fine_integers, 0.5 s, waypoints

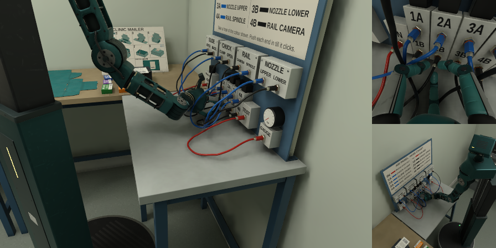R 484 -269 51, 85 -38 -37, -52 -76 -39, 19, tips 0 -18 152, 15 9 152, -15 9 152. Base. Camera -360 -697 444, 73 50 -46, 57 -82 2
48376,-26873,5143,-23649,10790,-17561,1914,0,-1849,15239,1530,884,15193,-1511,872,15179,0,0,0

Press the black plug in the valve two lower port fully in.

46509,-26408,6520,-24368,11635,-15343,2896,0,-2231,15328,2030,1184,15293,-1794,1093,15262,12,0,-2
